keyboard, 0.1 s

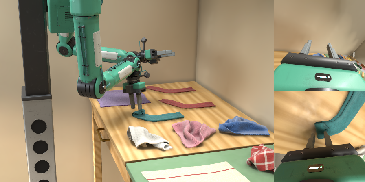R -2 659 1853, 12 98 -13, 76 -18 -62, 32. L 173 422 2002, 95 -18 -26, -31 -33 -89, 56. Base. Camera 846, 0 30 95, 100 0 0

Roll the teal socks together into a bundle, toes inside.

R> d3 f3 w1
